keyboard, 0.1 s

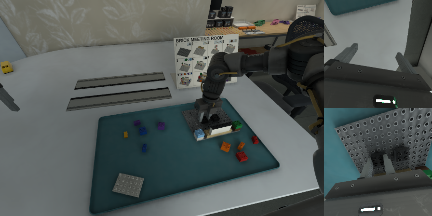R 207 547 487, 0 100 1, 97 0 26, 30. L -410 275 225, 0 100 0, -19 0 -98, 110. Base. Camera 582, 0 70 72, 100 0 0

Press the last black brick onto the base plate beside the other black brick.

R> f3 x30
